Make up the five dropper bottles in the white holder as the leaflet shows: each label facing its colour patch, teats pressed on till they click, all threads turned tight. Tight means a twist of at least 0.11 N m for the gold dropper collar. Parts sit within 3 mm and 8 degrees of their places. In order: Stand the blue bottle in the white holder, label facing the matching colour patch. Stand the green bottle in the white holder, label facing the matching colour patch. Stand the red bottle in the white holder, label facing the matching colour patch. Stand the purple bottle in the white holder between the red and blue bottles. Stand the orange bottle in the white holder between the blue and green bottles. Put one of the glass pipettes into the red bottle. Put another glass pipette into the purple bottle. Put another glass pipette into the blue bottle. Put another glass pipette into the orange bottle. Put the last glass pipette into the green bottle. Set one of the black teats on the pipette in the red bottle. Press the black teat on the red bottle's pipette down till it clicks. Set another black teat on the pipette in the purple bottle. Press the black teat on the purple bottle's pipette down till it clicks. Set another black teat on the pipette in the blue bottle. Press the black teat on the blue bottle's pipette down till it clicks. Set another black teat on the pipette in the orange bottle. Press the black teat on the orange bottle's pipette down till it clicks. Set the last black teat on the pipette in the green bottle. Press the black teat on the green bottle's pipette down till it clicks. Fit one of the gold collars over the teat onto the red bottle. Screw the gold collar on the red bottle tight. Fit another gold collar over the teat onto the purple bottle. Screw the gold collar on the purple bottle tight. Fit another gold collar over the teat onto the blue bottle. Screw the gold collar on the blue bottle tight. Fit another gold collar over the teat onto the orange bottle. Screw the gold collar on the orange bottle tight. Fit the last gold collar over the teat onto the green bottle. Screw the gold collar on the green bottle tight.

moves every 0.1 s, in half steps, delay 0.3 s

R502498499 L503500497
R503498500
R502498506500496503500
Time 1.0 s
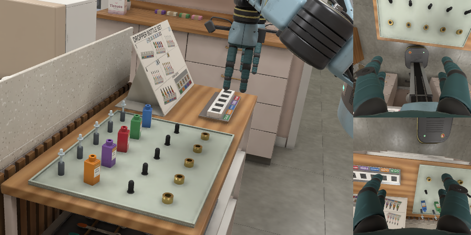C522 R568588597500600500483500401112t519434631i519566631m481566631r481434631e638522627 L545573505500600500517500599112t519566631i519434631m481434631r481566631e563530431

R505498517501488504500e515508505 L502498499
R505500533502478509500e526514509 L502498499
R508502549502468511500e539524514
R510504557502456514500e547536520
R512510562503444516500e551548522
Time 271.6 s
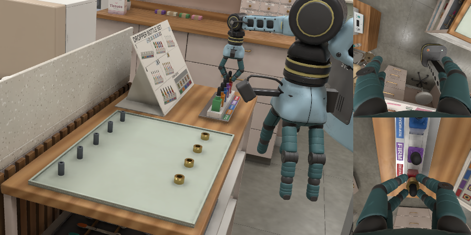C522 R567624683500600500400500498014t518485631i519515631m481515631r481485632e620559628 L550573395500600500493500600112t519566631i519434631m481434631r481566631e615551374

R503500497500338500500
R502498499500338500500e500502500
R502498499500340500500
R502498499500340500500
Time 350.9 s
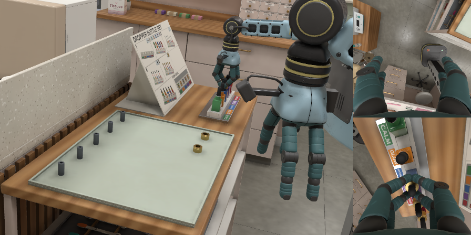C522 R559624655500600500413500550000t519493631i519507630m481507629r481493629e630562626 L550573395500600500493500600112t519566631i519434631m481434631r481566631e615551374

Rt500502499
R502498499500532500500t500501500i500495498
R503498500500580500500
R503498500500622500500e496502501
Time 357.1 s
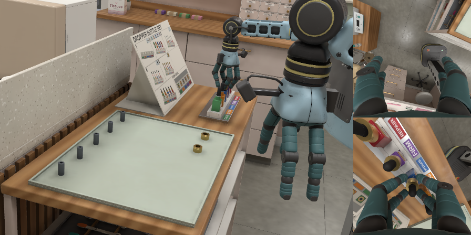C522 R559625655500600500577500437015t519484631i519515632m481516632r481485631e629562626 L550573395500600500493500600112t519566631i519434631m481434631r481566631e615551374

R502498499498338501500
R503498500501340502500e500498500
R503498500501340502500
R503500500500340500500e502504499
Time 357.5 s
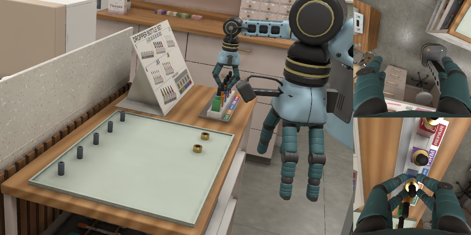C522 R559624655500600500598500522015t519484631i519515632m481516632r481485631e629562626 L550573395500600500493500600112t519566631i519434631m481434631r481566631e615551374

R502500499500338500500
R502498499500338500500
R502498499500338500500e500498500
R502498499500338500500
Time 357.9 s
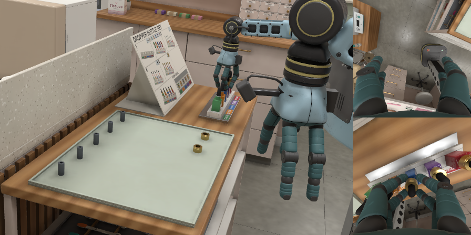C522 R559624655500600500544500590015t519484631i519515632m481516632r481485631e629562626 L550573395500600500493500600112t519566631i519434631m481434631r481566631e615551374

R503498500500340500500e502506499
R503500500499348498500
R503500500499388498500
hold
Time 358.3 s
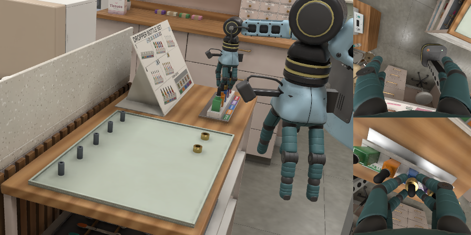C522 R559624655500600500457500590015t519484631i519515632m481516632r481485631e630561626 L550573395500600500493500600112t519566631i519434631m481434631r481566631e615551374

hold
hold
hold
hold
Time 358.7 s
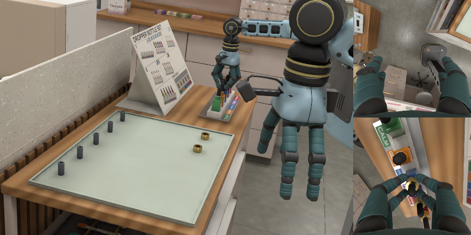C522 R559624655500600500415500553015t519484631i519515632m481516632r481485631e629561626 L550573395500600500493500600112t519566631i519434631m481434631r481566631e615551374

hold
Rt500512498i500488496m500487496r500513497
hold
Rr500511497
Rt499506499i500492498m500493498r500507498
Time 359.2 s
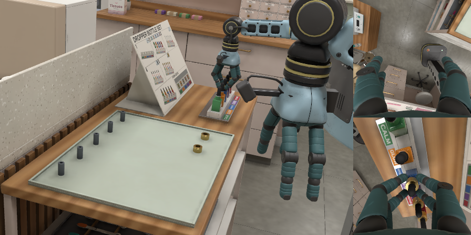C522 R559624655501600500413501550015t519484631i519515632m481515631r481485631e629561626 L550573395500600500493500600112t519566631i519434631m481434631r481566631e615551374

Rt499507498i500489496m500492497r500508497
Rt499504499i500487495m500489496r500505498
Rt500502498i500493497m500489495r500504498
Rt500502498i500496498m500494497
Rm500497498r500504498
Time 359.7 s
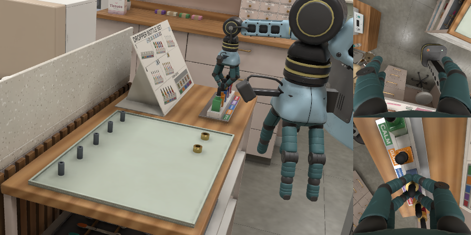C522 R559624655501600500413501550000t519494631i519507630m481507630r481494629e629561626 L550573395500600500493500600112t519566631i519434631m481434631r481566631e615551374

Rt500503499i500497498
hold
Rm500494497
Rm500491495
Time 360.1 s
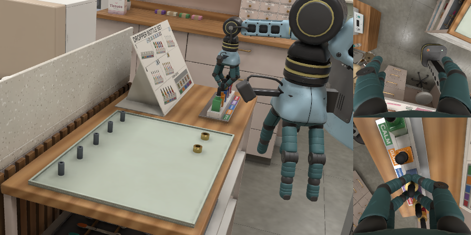C522 R559624655501600500413501550000t519493630i519506629m481506629r481493630e629561626 L550573395500600500493500600112t519566631i519434631m481434631r481566631e615551374

Rm500488494
R502498499500512500500m500491496
R502498499501536502500m500496498
R502500499501560502500m500498499
R503500497501574502500e500504500
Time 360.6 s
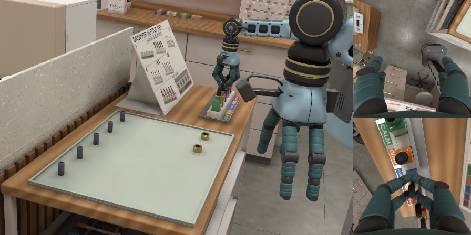C522 R559624655501600500413501550000t519493630i519506629m481505629r481493630e629561626 L550573395500600500493500600112t519566631i519434631m481434631r481566631e615551374

R504500499500592500500m500497499
R503500500500616500500e502508499
R503500500500640500500
R502500499500652500500i500494498
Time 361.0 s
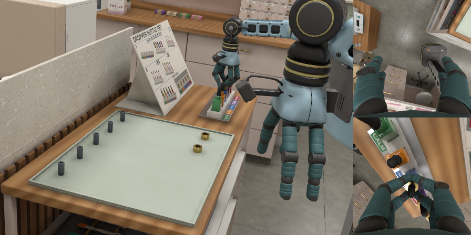C522 R559625655500600500434500575000t519493630i519506629m481506629r481493629e629561626 L550573395500600500493500600112t519566631i519434631m481434631r481566631e615551374

R502500499501658502500i500491496e500502500
R502500499501660502500i500488495
R502500499501662502500i500490496r500506498e500504500
R503498500500662500500i500496498r500510496
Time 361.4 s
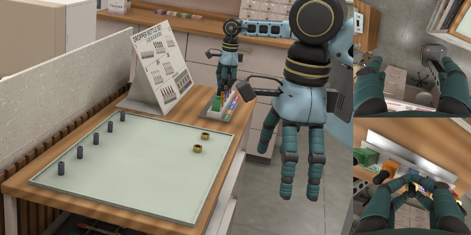C522 R559625655500600500503500600000t519493630i519506629m481507629r481493629e629561626 L550573395500600500493500600112t519566631i519434631m481434631r481566631e615551374

R503498500500662500500i500498498r500509496e500502500
R502500499500662500500i500498498r500505497
R502500499500662500500i500496497r500507496e502506499
R502498499500660500500i500493496r500509495
